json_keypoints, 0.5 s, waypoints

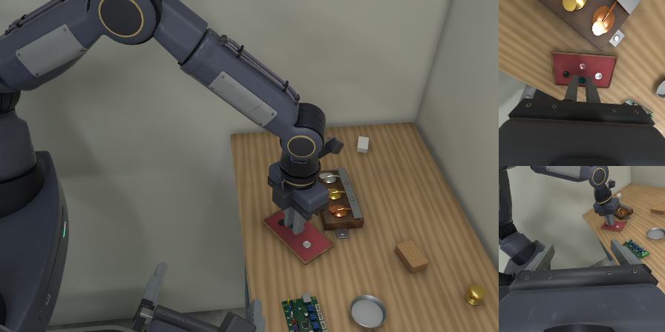R 423 -194 240, 13 93 -34, 89 -26 -38, 110. L 586 69 37, 0 0 -100, 50 -87 0, 14. Camera 437 -515 744, 8 72 -68, 99 -11 0
{"right": {"points": [407.7, -306.2, 280.2, 365.5, -177.3, 264.5, 481.0, -211.1, 215.2]}, "left": {"points": [585.4, 68.2, 156.9, 594.3, 53.9, 36.8, 577.2, 83.5, 36.9]}}

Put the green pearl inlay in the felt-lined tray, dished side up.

{"right": {"points": [407.7, -306.0, 280.2, 365.5, -177.2, 264.3, 481.0, -211.1, 215.2]}, "left": {"points": [584.7, 67.7, 149.5, 592.1, 55.6, 29.5, 577.6, 80.7, 29.6]}}
